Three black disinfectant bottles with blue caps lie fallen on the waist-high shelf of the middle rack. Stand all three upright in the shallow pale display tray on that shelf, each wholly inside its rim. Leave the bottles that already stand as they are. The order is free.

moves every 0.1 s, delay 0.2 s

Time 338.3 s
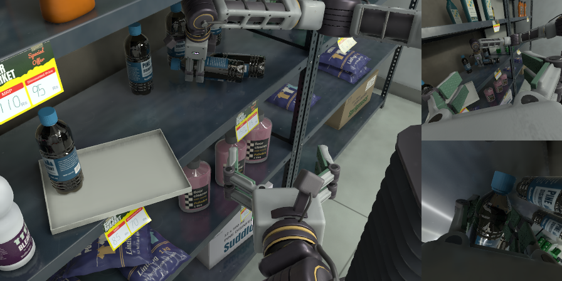C540 R489655510493591541507459591059e587620522 L523604363502507600600494498112e596662278

hold
hold
R496492492500497504500
R489487484500494509500
R484484478500492513500
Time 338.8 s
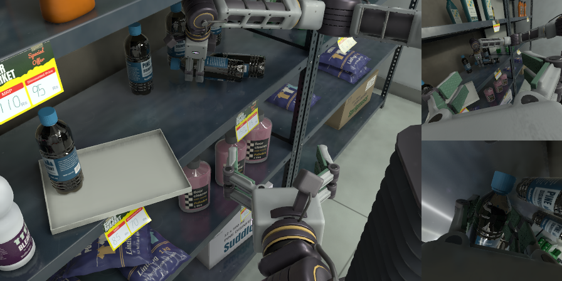C540 R489654510492591540507460591059e587620522 L523604363503508600600494498112e596662278

R481484474499491515500
R480484473498490516500
R479484472498489516500
R479483471497490517500
R479483470496490517500
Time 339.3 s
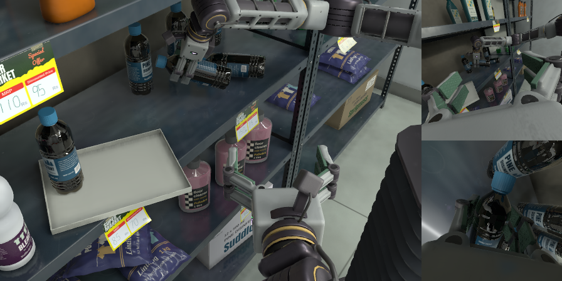C540 R479648498463586535502463593059e588621523 L523604363503507600600494498112e596662278

R480482470495490516500
R480481470494489516500
R481481469494490516500
R481480469493490516500
R482480468493490516500
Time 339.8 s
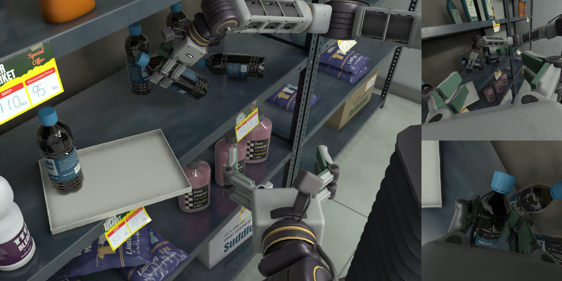C540 R467640482433573517495472596059e590623524 L523604363503507600600494498112e596662278

R482480468492490515500
R483481468492490515500
R483481468492490516500
R484482468491491516500
R485482468491491516500
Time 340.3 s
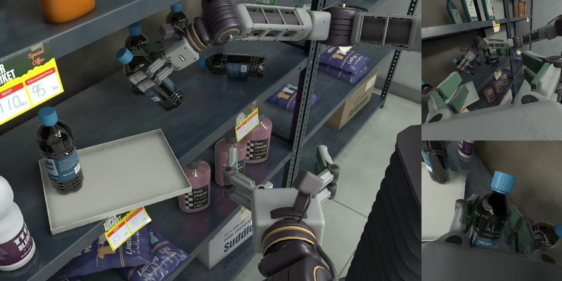C540 R457632465415552495484483597059e589627522 L523604363503507600600494498112e596662278

R485485467491491515500
R485487467491491515500
R485490466491492516500
R485495466490493516500
R484503468491494514500
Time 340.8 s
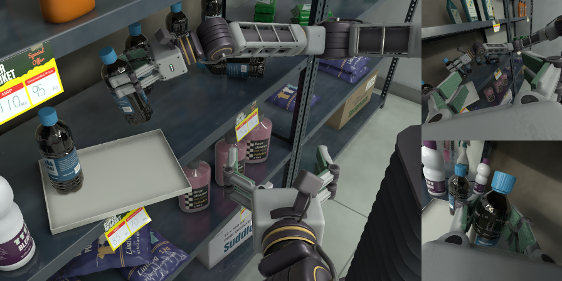C540 R448625448407524473471494596059e587635516 L523604363502508600600494498112e596662278

R484512471493495511500e491530463
R488519480496497507500e494529465
R491522489497499504500e497522472
R494519496e498513481
R497513499500500500500e498507488
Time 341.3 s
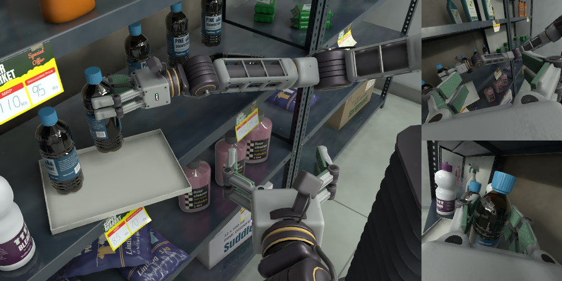C540 R440630434407502464464499593059e583649501 L523604362502507600600494498112e596662278

R500506500e498502494
hold
hold
hold
R502497501500500501500
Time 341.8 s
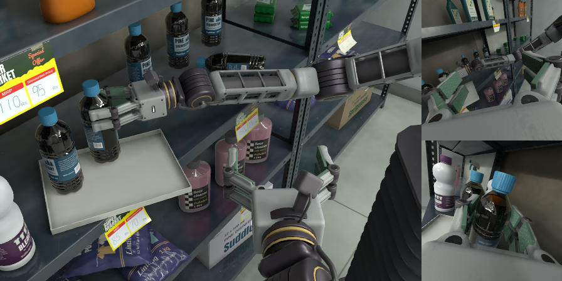C540 R438636433407501464464500593059e583653495 L523604362502507600600494498112e596662278

hold
R501498500
R501500500
R502502500
R502503500e500504494
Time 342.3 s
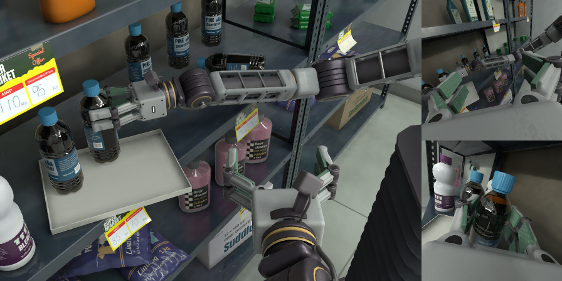C540 R438636433407501464464499593059e583654495 L523604362503507600600494498112e596662278

R502502500e500505492
R502502500e499504493
R502502500e499502495
R501504501e499503495
R501497501e497496500
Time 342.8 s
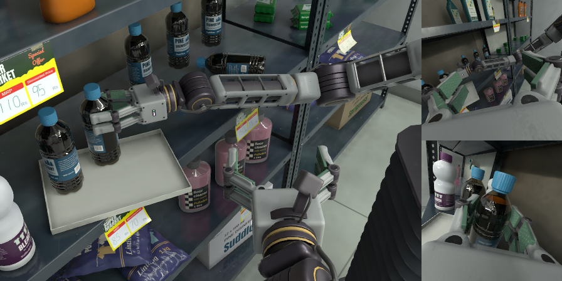C540 R438638433407500464464499593059e584656493 L523604362503507600600494498112e596662278

hold
hold
hold
hold
hold
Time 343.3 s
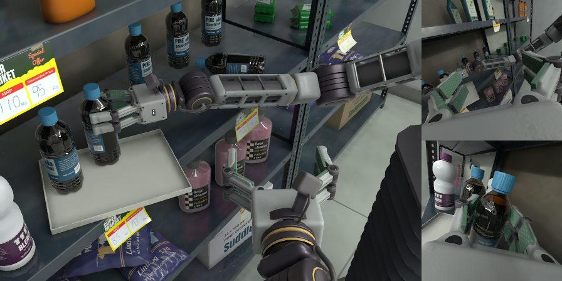C540 R438638433407501464464500593059e584656493 L523604362503507600600494498112e596662278

R501498500500500500532
hold
hold
R502500501
hold
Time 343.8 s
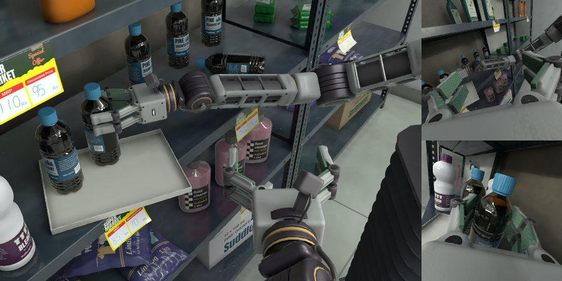C540 R438637433407500464464500593077e584656493 L523604362503507600600494498112e596662278

hold
R507498502
R518498506e512512503
R531496512e523522505
R542493517e531522512
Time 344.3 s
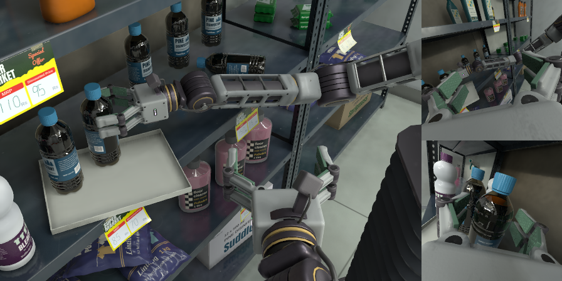C540 R440638434407501464464499593092e585657493 L523604362503507600600494498112e596662278

R545491525500500499500e533515522
R540492535500502496500e531505529
R533495543500503494500e528497533
R528496548499504493500e526491534
R525498552500505492500e524487535
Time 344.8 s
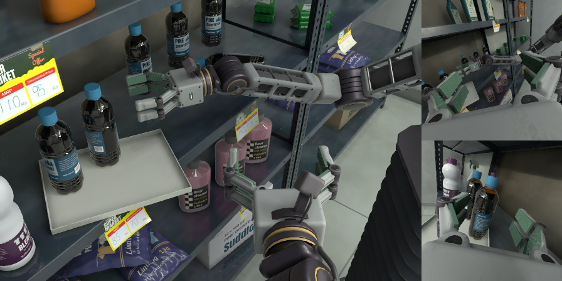C540 R460635447406504466466501594092e601666502 L523604362503507600600494498112e596662278

R522498552500505491500e522483533
R520499553500505490500e521481531
R520499554500506490500e521478529
R520501555500506490500
R519502554500506489500
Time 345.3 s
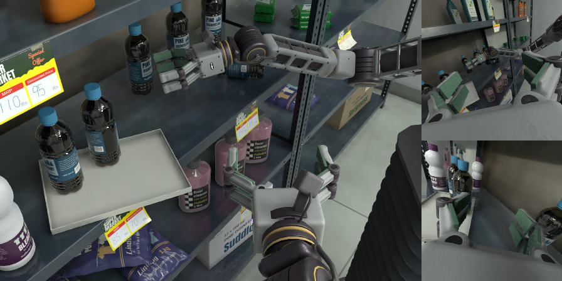C540 R471635475405519474475506597092e614659520 L523604363503507600600494498112e596662278

R519503554500506488500
R520504552500506488500
R521505553500507487500
R522507551500507487500
R524508549500506486500
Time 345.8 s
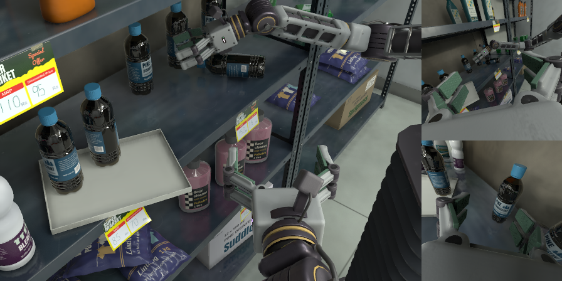C540 R481638503409539484487510599092e626646534 L523604363503507600600494498112e596662278

R527512547499506484500
R528515542499506483500
R528517533499506483500
R527517524499505484500
R524514514499504486500
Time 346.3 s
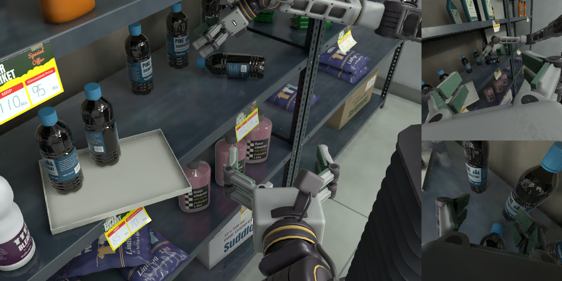C540 R494646528422562493501512599092e636632542 L523604363503508600600494498112e596662278

R517511507499502490500
R509505502500501495500
hold
hold
hold
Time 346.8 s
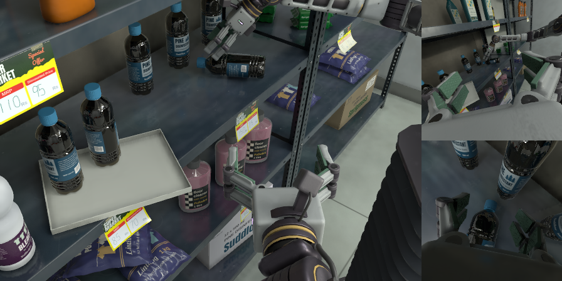C540 R502652534434575496508513599092e639626544 L523604363503508600600494498112e596662278

hold
R510504499499501496500
R519510498499502490500
R526513496499502486500
R530514492499501483500
R528514490498501481500
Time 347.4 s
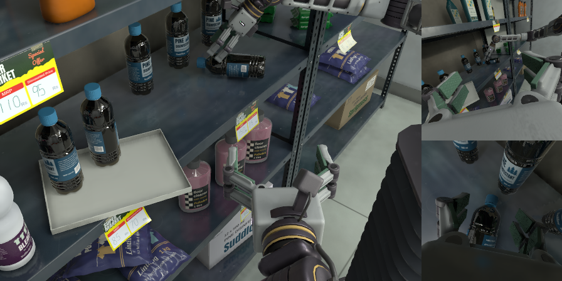C540 R505654534439579496510513599092e640624544 L523604363503508600600494498112e596662278

R523511490498501482500
R515510492498500483500
R508510496498499484500
R501509497498499487500
R498509498498499489500
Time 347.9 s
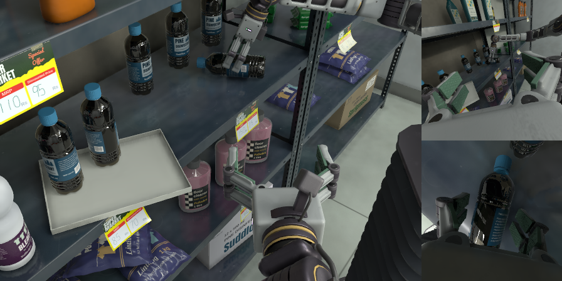C540 R517662530466594495515511598092e636625544 L523604363502508600600494498112e596662278

R498507499499499491500
R498505499499499492500
R498503499499499494500
R499503499499499496500
R500501499
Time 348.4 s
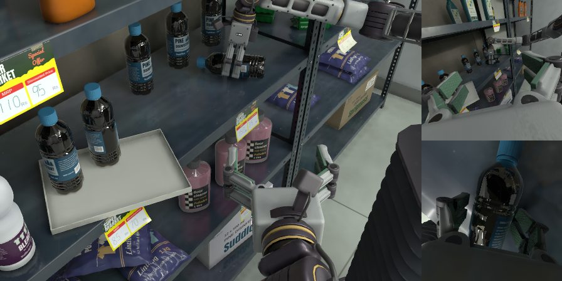C540 R516666529486599491515511598092e623632539 L523604363502508600600494498112e596662278

hold
hold
R501498499501500500464
hold
R501498499
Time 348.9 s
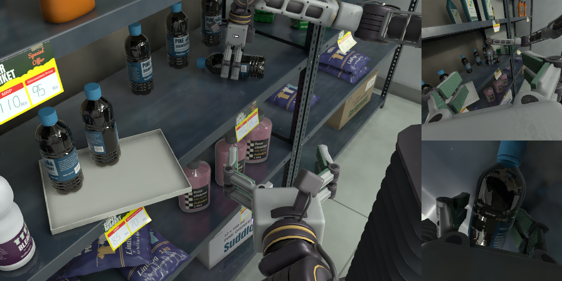C540 R516668529490599490515511598092e620633538 L523604363502508600600494498112e596662278

hold
hold
hold
R501498500
R503493499
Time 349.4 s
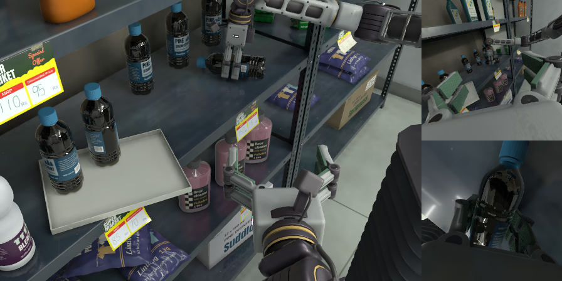C540 R516667529490599491515510598060e620633538 L523604363503508600600494498112e596662278

R504487499500500500495
R499479496499500502500
R494475492498499505500
R489477489498498507500
R486484489498497507500
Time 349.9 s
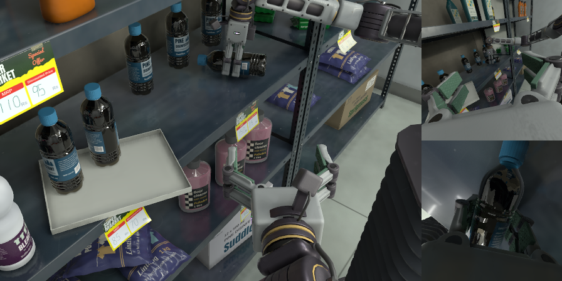C540 R516664529489599490515511598060e620632538 L523604363503508600600494498112e596662278

R490490492499498505500
hold
hold
hold
hold
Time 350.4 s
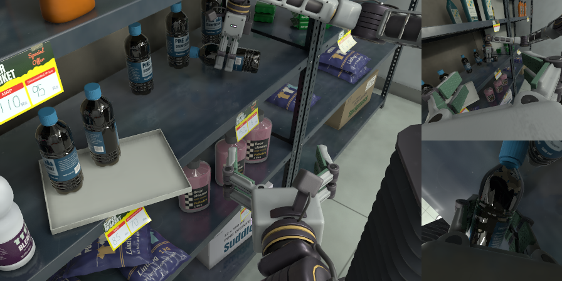C540 R510658525480597487510515598060e618632537 L523604363502508600600494498112e596662278

hold
R490494492499498505500
R479491484498496511500
R471488477497495515500
R468486472497495517500
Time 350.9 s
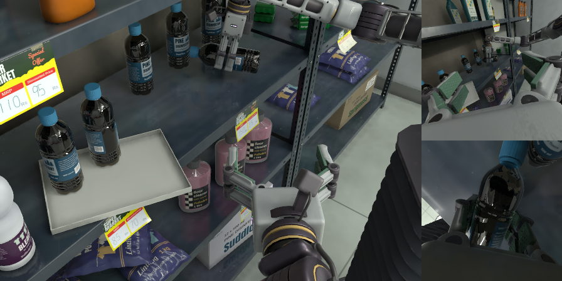C540 R509658524478597487509516598060e618633537 L523604363502508600600494498112e596662278

R468485469497495519500
R470485468498494520500
R472484467498494520500e493517489
R474483466498495519500
R476483464498496520500
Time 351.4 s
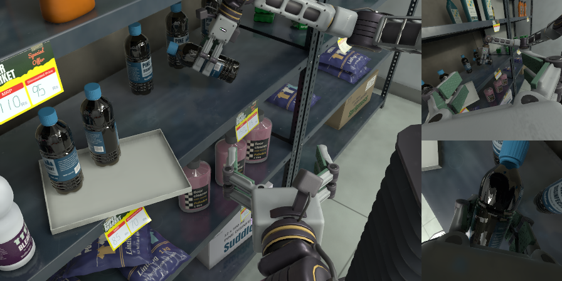C540 R492652510451585478494522597060e615638534 L523604363503508600600494498112e596662278

R477483463498496520500
R480483462498496520500
R481482461499496520500
R483482461499496521500
R484482459499496521500
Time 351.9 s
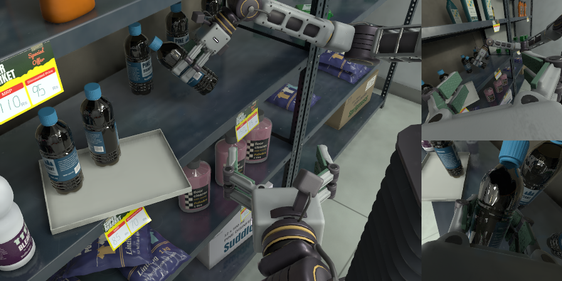C540 R479645492428562470479521595060e613646529 L523604363503508600600494498112e596662278

R486483459499497520500
R487484458499498520500
R488486458499498520500
R488487457499498520500
R488490456499498520500
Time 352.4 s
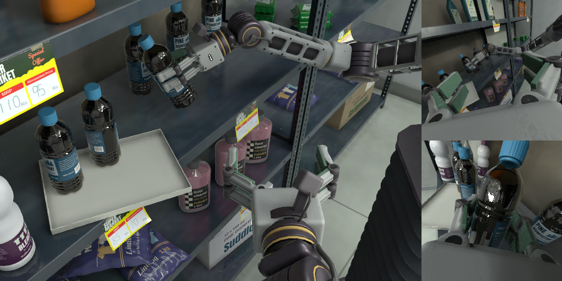C540 R470637471412532465467513594060e611656520 L523604363503508600600494498112e596662278

R488494456499499520500
R488501459499500518500
R489510464499501514500
R490517475499500509500
R492520486500500505500
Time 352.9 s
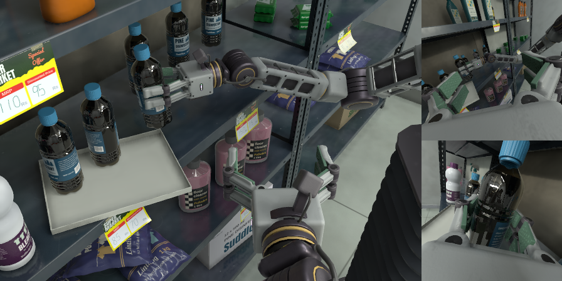C540 R463634450407499463463503593060e606669503 L523604363503508600600494498112e596662278

R494517495e496504490
R497513498500500500500
R499505500
hold
hold
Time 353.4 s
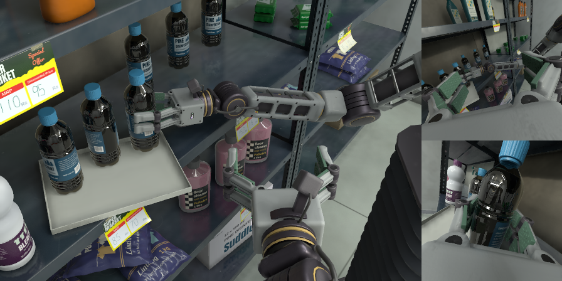C540 R459644442407491463463500593060e605674495 L523604363502507600600494498112e596662278

hold
hold
hold
R502497501
hold
